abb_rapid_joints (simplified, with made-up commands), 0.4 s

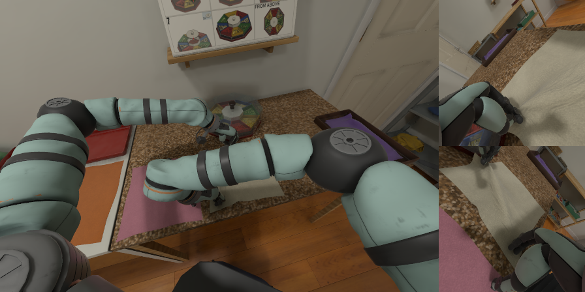R joints 113 -3 -86 86 -132 121 -52, 330 162 821, -13 22 -97, 51 -82 -26, 53, tips 13 6 104, 18 70 105, 3 73 105. L joints 90 69 -84 102 109 -43 1, 559 157 832, 0 -1 -100, -53 85 0, 0, tips 9 -41 99, 16 -29 100, 4 -50 104. Torso joints 156. Base. Head 20 36. Camera 201 32 1265, 60 28 -75, 33 -94 -8
T_ROB_R: MoveAbsJ [113.2,-3.1,-85.6,85.9,-132.5,120.7,-51.5], v10, fine, tool0;
T_ROB_R: g_MoveTo 53.2;
T_ROB_R: Set_thumb [12.7,6.1,104.5];
T_ROB_R: Set_index [17.9,70.5,105.1];
T_ROB_R: Set_middle [3.0,73.2,105.0];
T_ROB_L: MoveAbsJ [89.9,69.2,-84.1,101.8,109.0,-42.8,0.7], v10, fine, tool0;
T_ROB_L: g_MoveTo 0.0;
T_ROB_L: Set_thumb [9.5,-41.1,99.2];
T_ROB_L: Set_index [16.2,-29.3,99.7];
T_ROB_L: Set_middle [3.9,-50.3,103.6];
Set_torso [156.5];
Set_base [0.0,0.0,0.0];
Set_head [20.1,35.6];

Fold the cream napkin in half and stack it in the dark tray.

T_ROB_R: MoveAbsJ [113.3,-3.3,-85.7,85.7,-132.0,120.1,-51.1], v10, fine, tool0;
T_ROB_R: g_MoveTo 53.5;
T_ROB_R: Set_thumb [12.8,6.2,104.5];
T_ROB_R: Set_index [17.5,71.9,105.3];
T_ROB_R: Set_middle [4.0,72.7,105.0];
T_ROB_L: MoveAbsJ [89.8,69.2,-84.1,101.6,109.0,-42.8,0.6], v10, fine, tool0;
T_ROB_L: Set_thumb [16.1,-57.7,90.0];
T_ROB_L: Set_index [14.6,-18.6,92.6];
T_ROB_L: Set_middle [4.1,-42.4,100.1];
